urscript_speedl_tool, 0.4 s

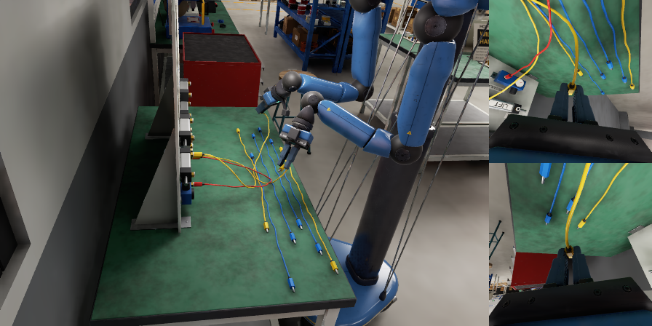R 118 644 1447, -44 76 47, -73 0 -68, 13. L 175 634 1002, -37 77 -53, 84 3 -55, 13. Base. Camera 783, 4 54 84, 100 -7 0

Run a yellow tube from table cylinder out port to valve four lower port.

speedl(in_tool([-0.042, 0.154, -0.069, -0.56, 0.00, -0.69]), a=5) # right
rq_move(254) # right
speedl(in_tool([0.025, -0.258, -0.098, 0.75, 0.07, 0.47]), a=5) # left
rq_move(254) # left
set_base([0.000, 0.000, 0.000])
